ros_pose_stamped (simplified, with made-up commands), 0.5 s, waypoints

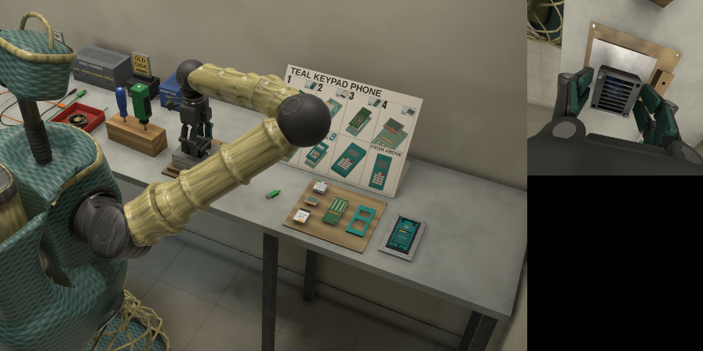R 492 -83 106, 0 0 -100, 98 18 0, 74. Base. Camera -521 -1081 1192, 61 45 -65, 60 -80 1
pose: {position: {x: 0.4921, y: -0.0830, z: 0.1055}, orientation: {x: -0.639, y: -0.769, z: 0.001, w: 0.001}}
gripper: {position: 0.0737}
base: {forward: 0.0000, left: 0.0000, turn_left: 0.000}

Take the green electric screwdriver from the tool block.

pose: {position: {x: 0.4840, y: -0.0390, z: 0.1955}, orientation: {x: -0.639, y: -0.769, z: 0.001, w: 0.000}}
gripper: {position: 0.0706}
base: {forward: 0.0000, left: 0.0000, turn_left: 0.001}
